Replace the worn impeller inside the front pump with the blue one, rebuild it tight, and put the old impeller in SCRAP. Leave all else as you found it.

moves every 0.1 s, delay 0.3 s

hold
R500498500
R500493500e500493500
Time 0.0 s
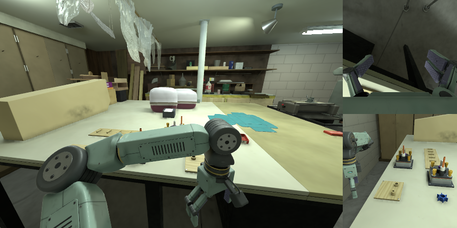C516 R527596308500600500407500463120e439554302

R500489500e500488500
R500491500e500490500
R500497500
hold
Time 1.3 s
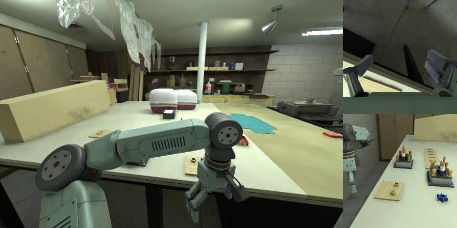C516 R527590308500600500407500463120e440552302

hold
R500500500
hold
B501499500
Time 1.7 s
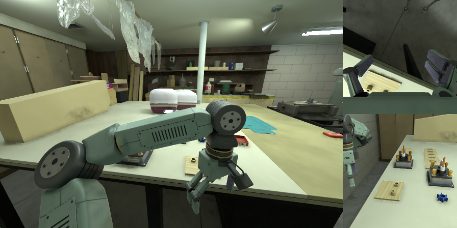C516 R527583308500600500407500463120e441550301

B508495500
B520487500
B532478500
B540473500
B542472500
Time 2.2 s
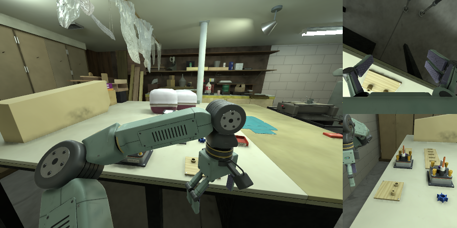C516 R527583309500600500407500463120e441550302

B536476500
B525483500
B511492500
hold
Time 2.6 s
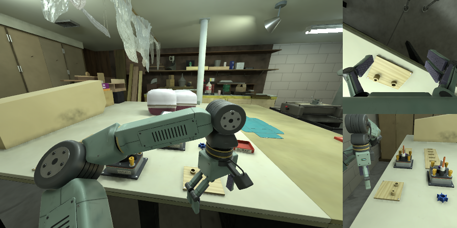C516 R527583308500600500407500463120e441549301

hold
hold
hold
hold
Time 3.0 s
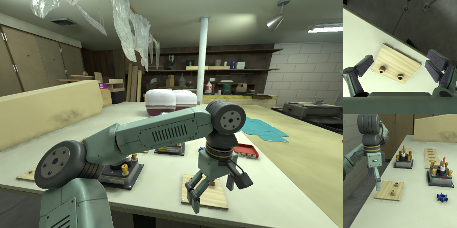C516 R527583308500600500407500463120e441550301

hold
R492497506500488500460
R483494512500475500460
R476491517500465500460
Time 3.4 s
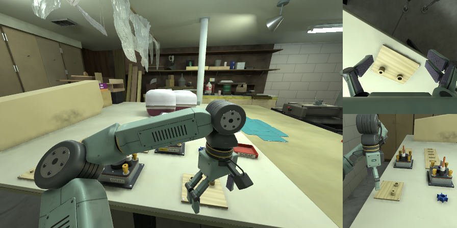C516 R527583308500600500407500463120e441550301

R471489521500457500460e482495479
R468488523500452500460e483496478
R468489523500452500460e486492476
R468488523501451500460e488495481
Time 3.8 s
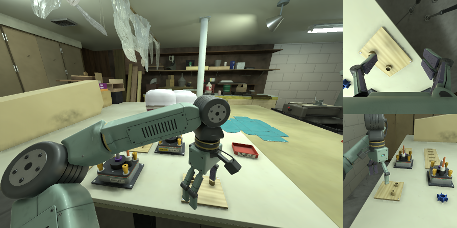C516 R518580314500600500431500428102e436546294

R468488523501452501460e491497485
R467489524500452501460e493498488
R468489523500453500463e496493486
R468488523500452500500e496496490
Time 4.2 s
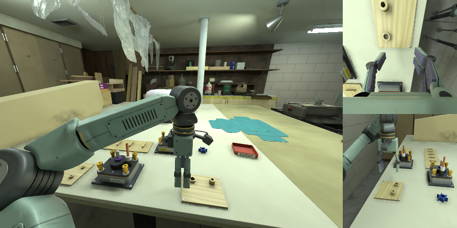C516 R504575325501600500498500400065e429545285

R468488523500452501500e498495491
R468489523500452501500e499498496
R469489522501453501500e501496496
R475491518501462501500
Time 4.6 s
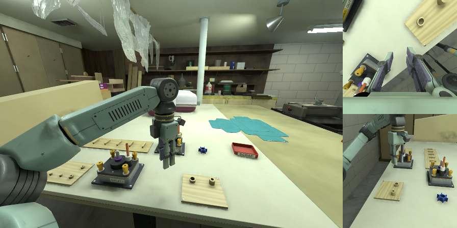C516 R490570335501600500565499424029e427543280

R482493513500473500500
R491497507500485500500
hold
R500500500
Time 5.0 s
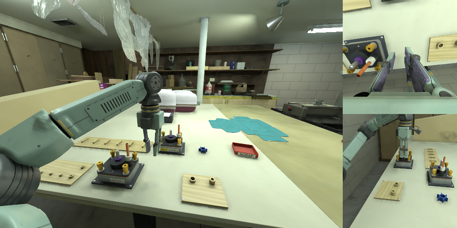C516 R478565344500600500598500478024e427540278

hold
hold
hold
hold
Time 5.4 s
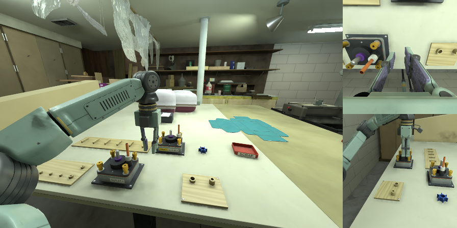C516 R476565345500600500599500486024e428539277

hold
R492502504500508500500
R483503509500518500500
R473505515500529500500
R467507518500536500500
R471506516501531500500
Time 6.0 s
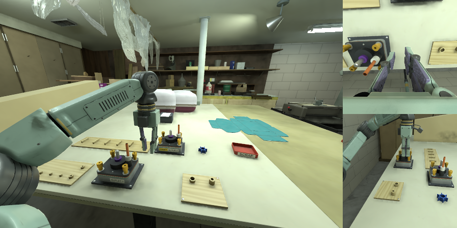C516 R474565346500600500597500477024e427540277

R480504511501521501500e497508504
R490501505500511501500e500501502
Re500499500
hold
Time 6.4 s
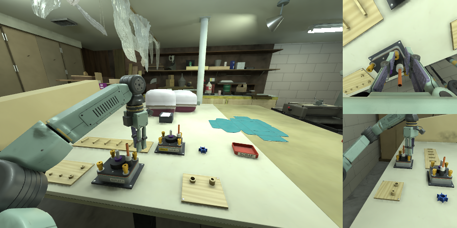C516 R462568353501600500577500437024e424548281

hold
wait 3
R497501497500493500500
R494503494500487500500
R495506494500489500500
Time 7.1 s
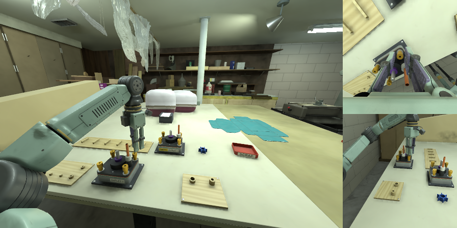C516 R460568353500600500574500433024e424549282

R498510497500494500500
R499512499500497500500
R499511500
R500507500
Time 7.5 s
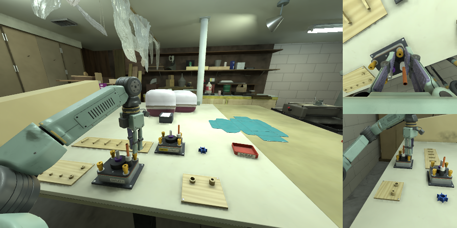C516 R458569352500600500582500443024e422548279

hold
hold
hold
R500500500500500500485
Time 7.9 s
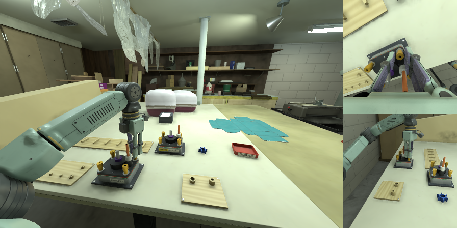C516 R458574351500600500583500445024e421550278

R499500499500497500500
R499500499500480500500
R499499500500462500500
R500499500500454500500
R500499499500453500500
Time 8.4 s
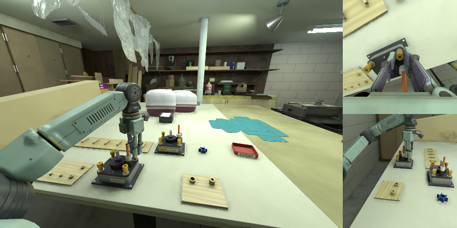C516 R458574351500600500584500446018e420550278

R500499499500452500500e502495496
R501499499500452500500e500500499
R501499499500453500500e499501500
R501499499500452500500e500499499
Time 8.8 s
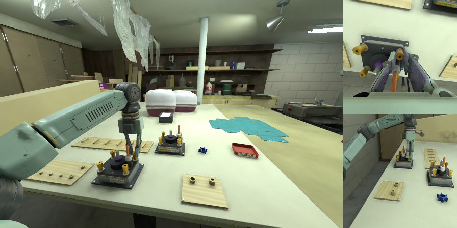C516 R458574351500600500600500508018e423544274

R501499499500453500500e500500500
R502499499500453500500e499503502
R502499500500452500500e500501501
R502499500500452499500e500500500
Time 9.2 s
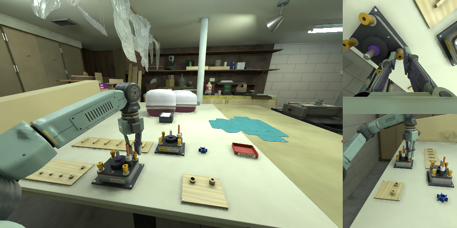C516 R458574351500600500569500572017e422544274

R502499500500452499500e501499499
R503499500500452500504
R503499501500453500500e503494497
R503499501501455500500e500499500
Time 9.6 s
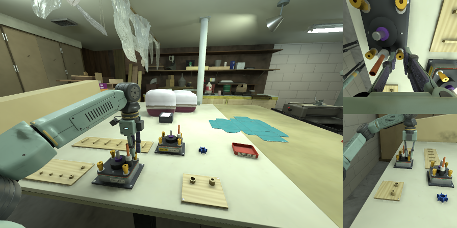C516 R458574351500600500504500600017e422544274

R502499501501472499500
hold
hold
hold
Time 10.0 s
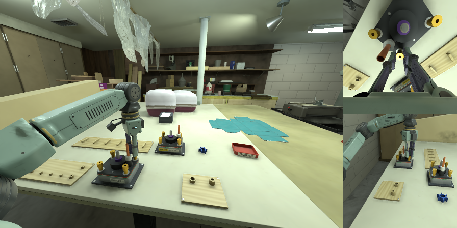C516 R458574351499600500437500578018e423542273

hold
hold
R500500500500500500500
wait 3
R501500501500502500510
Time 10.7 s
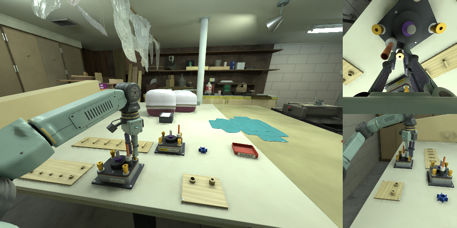C516 R458574350500600500431500572018e423542272

R502499502500507500505
R502499502500525500500
R501500501500543500500
R500501500500551500500
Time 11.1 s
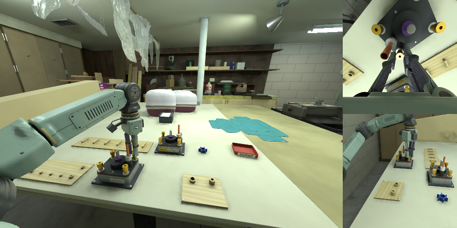C516 R458574351500600500433500574021e423542273

R500500500500554500500
R500500500500554500500e495520512
R500500500500553500500e497512507
R500501500500553500500e499504503
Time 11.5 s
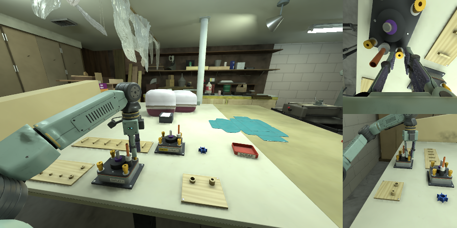C516 R458574351500600500491500600023e421547276

R500500500500553500500
R500500501500553500500e500505505
R500500501500553500500e500502501
R500500500501553500500e500500500
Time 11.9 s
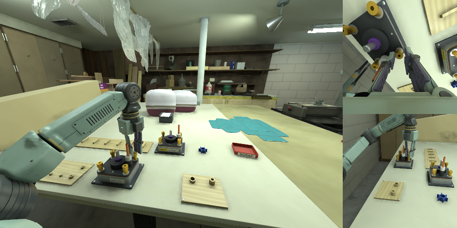C516 R458574351500600500566500575023e420552279

R500500500501553500500e499500499
R500500500500553501500e500500500
R500500500500549501490e500500500
R499500499500533500500
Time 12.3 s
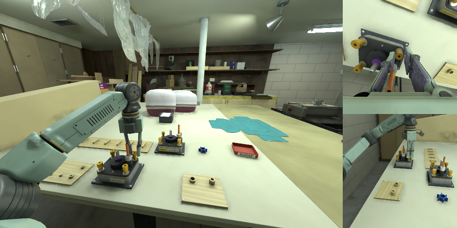C516 R458574351500600500600500503023e420554280

R499500499500510500500
R500500499500481500500
R500500499500457500500
R500500499500447500494
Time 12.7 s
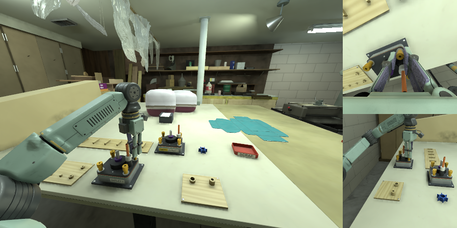C516 R458574351500600501585500447018e420554280

R500500499500445500500
R501500499500446499500
R501500499500446499500e505487492
R501500499499445499500e503492496
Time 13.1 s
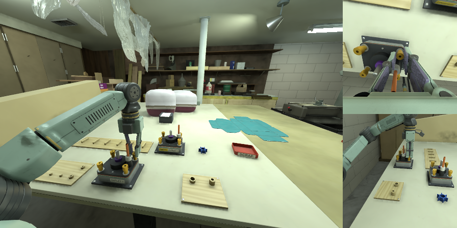C516 R458574351500600501600500508018e421550277

R501500499499445499500e500499500
R502500499500445500500e500500500
R502500499500445500500e501500500
R502500500500445499500e500502501
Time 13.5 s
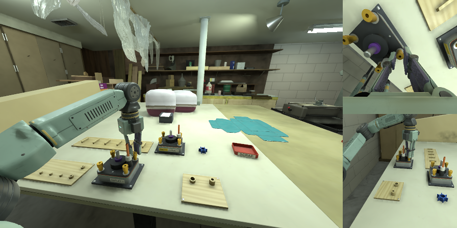C516 R458574351500600500562500578018e422544273

R502500500500444499500e500499500
R502500500500445499500
R502500501500448499500e506487493
R502500501500469500500
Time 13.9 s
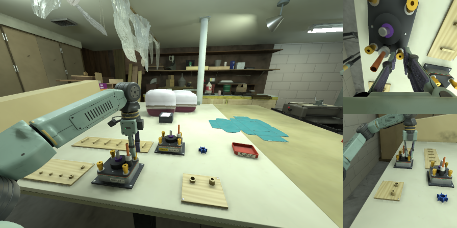C516 R458573351500600500485500599018e422544274

R502500501500488500500
hold
hold
R500500500500500500500
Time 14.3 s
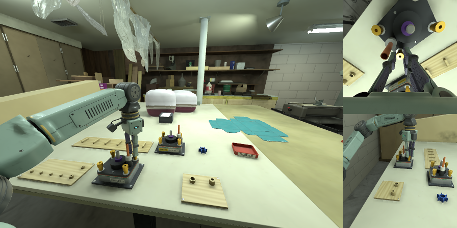C516 R458574351499600500432500573018e424540271

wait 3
R501500501500501500510
R502500502501506499505
R502500502501525499500
R500500501500544500500
R500500501500552501500
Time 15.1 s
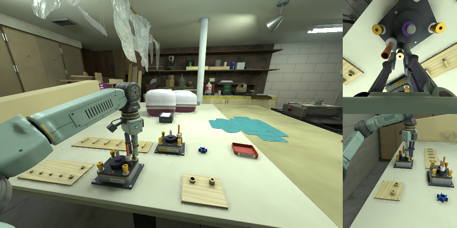C516 R458574350499600500432500573018e424540271

R500500501500554501500
R500500500500554500500e494521513
R500501500500554500500
R500501500500553500500
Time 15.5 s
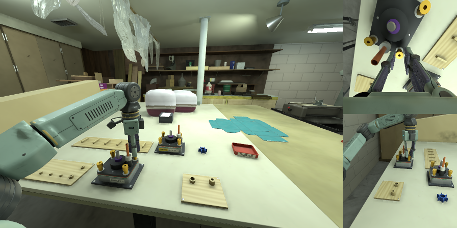C516 R458573351500600501480499598023e422545275

R500500500500554501500e499508507
R500500500500553501500e500502503
R500500500500553500500e500500501
R500500500500554500500e500500500
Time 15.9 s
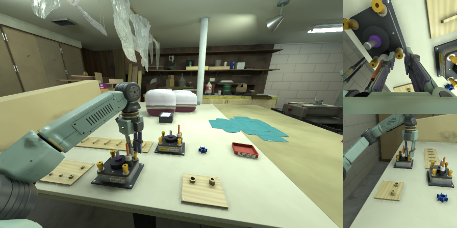C516 R458573351500600500558499581023e420553280

R500500500500554500500e500500500
R500500500500554500500e500500500
R500500500500550500491e500500500
R500500500500533500500
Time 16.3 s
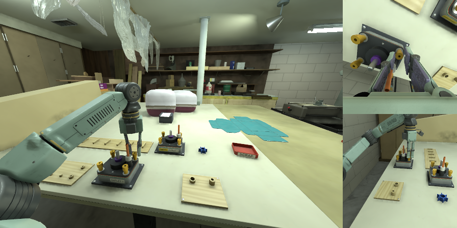C516 R458574351500600500599500515023e420554280

R499500500500510500500
R500500499500481500500
R500500499500457500500
R500500499500446500494
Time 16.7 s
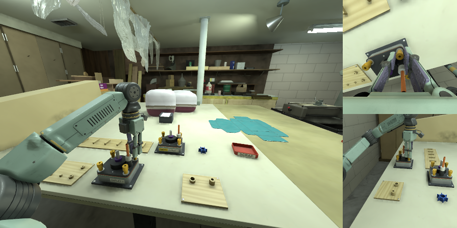C516 R458574351500600500586500448019e420554281

R500500499500445500500
R501500499500445500500
R501500499500445500500e505486492
R501500499500445499500e503492495
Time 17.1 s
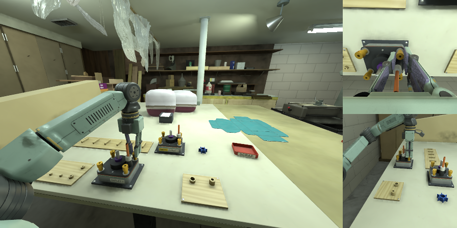C516 R458574351500600501600500497018e421550277

R502500499500445499500e501499500
R502500499500445499500e500500501
R502500500500446499500e500500501
R502500500500445499500e500501502
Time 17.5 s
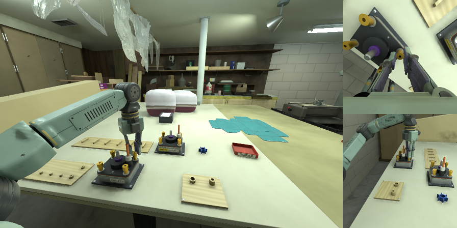C516 R458574351500600501570500572018e422544273

R502500500500445499500e501499500
R502500501500445499500
R502500501500449500500e507487494
R502500501500468500500
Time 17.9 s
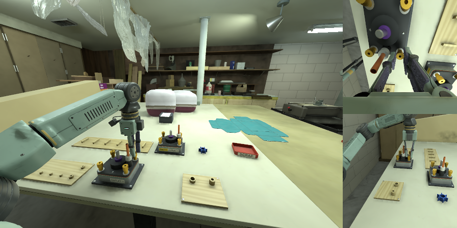C516 R458574351500600501495499600018e422544273

R502500501500489499500
hold
hold
R500500500500500500500
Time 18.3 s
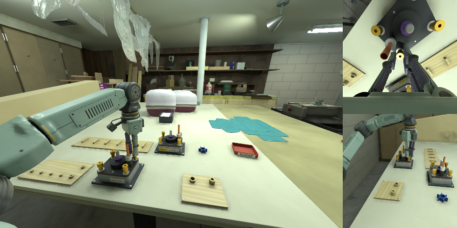C516 R458573351499600500433500574018e424540271

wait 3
R501500501500501500510
R502500502500506500505
R501500502500524500500
R500500501500543500500
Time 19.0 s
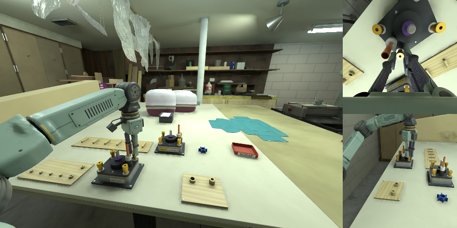C516 R458573350500600500432500573018e424540271

R500500500500552500500
R500500500500554500500
R500500500500554500500e493522513
R500500500500553500500
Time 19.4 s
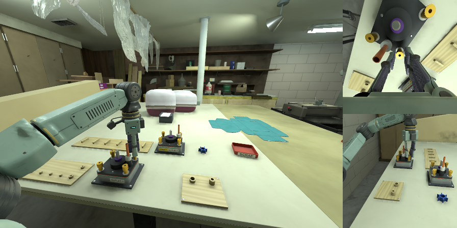C516 R458573351500600500470500595023e423543274

R500501500500553500500
R500501500500553500500e499508505
R500500500500553501500e500501501
R500500500500554501500e500499500
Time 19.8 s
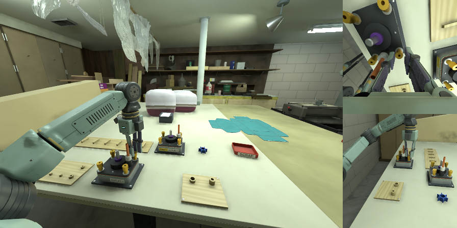C516 R458573351500600500550500587023e420552279

R500500500500553500500e500500500
R500500501500553500500e500500500
R500500500500554500500e500500500
R500500500500550500490e500500499
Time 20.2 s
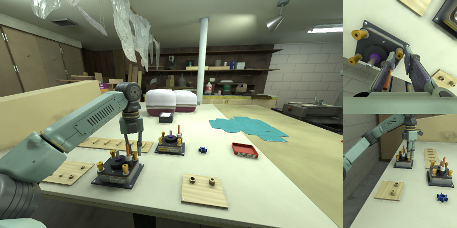C516 R458573351500600500597500524023e420554280

R499500500500532500500
R499500499500510500500
R500500499500481500500
R500500499500457500500
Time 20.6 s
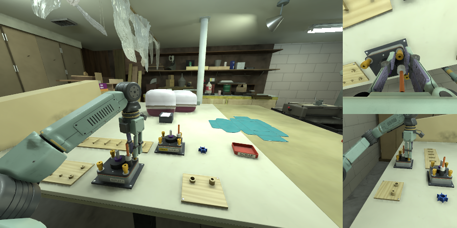C516 R458573351500600500588500452020e420554280

R500500499500446500494
R501500499500446500500
R501500499500446500500
R501500499500445499500e504489494
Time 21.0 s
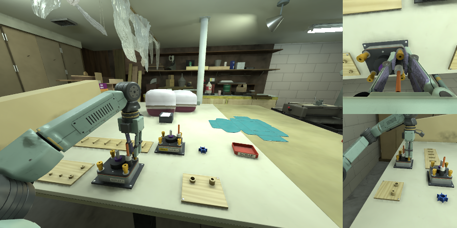C516 R458573351500600501599500487018e420551278

R501500499500444499500e502495497
R502500499500445499500e500499500
R502500499500444499500e499501502
R502500500500446499500e501498500
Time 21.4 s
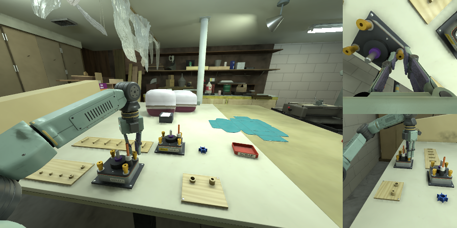C516 R458573351500600501577500563018e422544274

R503500500500445499500e501498500
R503500500500444499500e502497499
R503500501500446499500
R503500501500448499500e506488494
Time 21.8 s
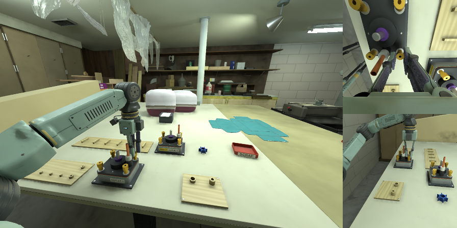C516 R458573351500600500505500600018e422544274

R502500501500468500500
hold
hold
hold
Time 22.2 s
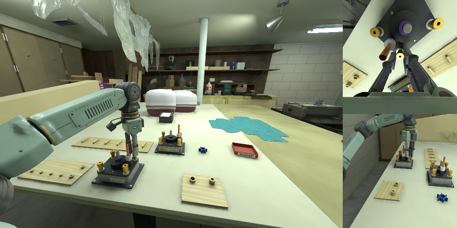C516 R458573351500600500435500576018e424540272

R500500500500500500500
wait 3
R501500501500501500510
R502500502501505499505
R501500502501523499500
R500500501500543500500
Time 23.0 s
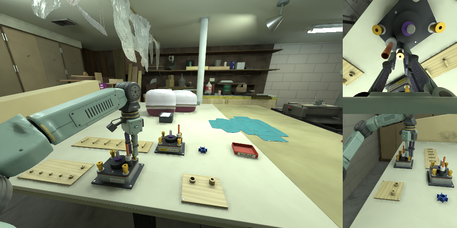C516 R458573350499600500432500573018e424540271

R500500501500552501500
R500500501500554501500e493520513
R500500500500553500500
R500500500500553500500
